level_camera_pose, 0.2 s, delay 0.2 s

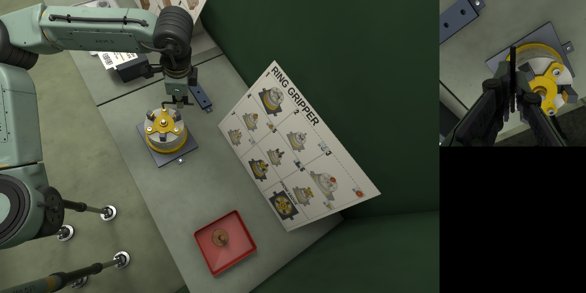R -49 595 358, 0 100 0, -1 0 -100, 5. Base. Camera 760, 10 93 35, 99 -11 0
R488649340500600500499500400005 B500500500

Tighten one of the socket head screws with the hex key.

R488650339500600500499500400000
